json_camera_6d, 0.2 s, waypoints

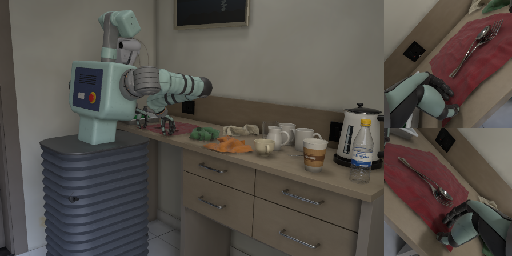R -129 26 1915, -4 97 23, 73 -13 68, 19, tips 13 23 104, 18 55 105, 4 55 105. L -282 -9 2078, 1 98 18, -72 13 -68, 18, tips 13 -23 104, 18 -53 105, 3 -54 105. Base. Camera 1259, 2 -98 -20
{"right": {"position": [-0.129, 0.026, 1.915], "rotation": [-0.686, -0.193, 0.701, 0.726, -0.126, 0.676], "gripper": 0.019, "thumb": [0.013, 0.023, 0.104], "index": [0.018, 0.055, 0.105], "middle": [0.004, 0.055, 0.105]}, "left": {"position": [-0.282, -0.009, 2.078], "rotation": [0.689, 0.125, -0.714, -0.724, 0.131, -0.677], "gripper": 0.018, "thumb": [0.013, -0.023, 0.104], "index": [0.018, -0.053, 0.105], "middle": [0.003, -0.054, 0.105]}, "base": [0.000, 0.000, 0.000]}

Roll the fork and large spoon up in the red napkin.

{"right": {"position": [-0.127, 0.028, 1.917], "rotation": [-0.685, -0.196, 0.702, 0.727, -0.123, 0.676], "gripper": 0.007, "thumb": [0.013, 0.030, 0.105], "index": [0.018, 0.047, 0.105], "middle": [0.004, 0.048, 0.105]}, "left": {"position": [-0.280, -0.008, 2.079], "rotation": [0.689, 0.116, -0.715, -0.724, 0.129, -0.677], "gripper": 0.009, "thumb": [0.013, -0.027, 0.105], "index": [0.018, -0.047, 0.105], "middle": [0.003, -0.048, 0.105]}, "base": [0.000, 0.000, 0.000]}
